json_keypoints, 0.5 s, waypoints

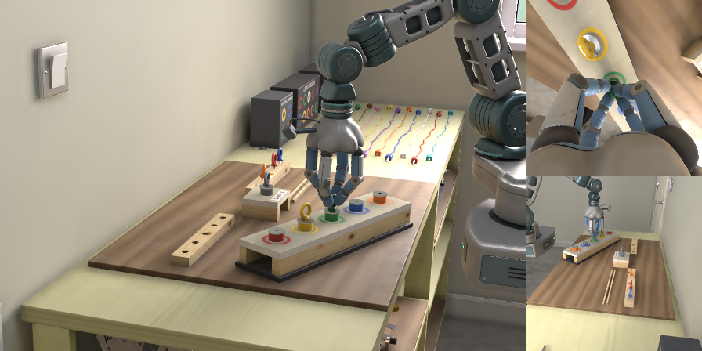R 434 73 117, 0 0 -100, -11 -99 0, 23, tips 0 -22 156, 9 0 157, 0 20 155, -13 0 158. Base. Camera 112 1625 614, 27 -92 -28, -96 -29 3
{"arm": {"points": [433.9, 73.2, 236.7, 436.3, 94.6, 116.6, 431.4, 51.9, 116.7], "thumb": [0.0, -21.5, 156.2], "index": [9.4, 0.0, 157.0], "middle": [0.0, 20.5, 155.5], "ring": [-12.6, 0.0, 157.9]}, "base": [0.0, 0.0, 0.000]}

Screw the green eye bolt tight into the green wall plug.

{"arm": {"points": [433.1, 73.6, 236.7, 432.8, 84.4, 116.7, 433.7, 62.8, 116.7], "thumb": [0.0, -9.1, 150.5], "index": [-12.7, 0.0, 142.5], "middle": [0.0, 1.9, 146.2], "ring": [11.4, 0.0, 143.1]}, "base": [0.3, 0.0, 0.001]}
